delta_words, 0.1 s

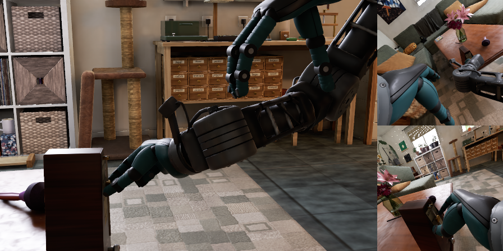R -126 242 657, -81 58 -6, -8 -1 100, 19, tips 15 23 124, 15 71 125, 7 44 66, -10 42 59. L 112 61 505, 0 100 0, 98 0 20, 96, tips 15 12 123, 21 -106 124, 4 -106 125, -13 -107 122. Camera 386, 0 22 98, 100 0 0

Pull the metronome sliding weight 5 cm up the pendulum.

R away 1 open 23t500488500i501522498m500500504r500499505 L right 0
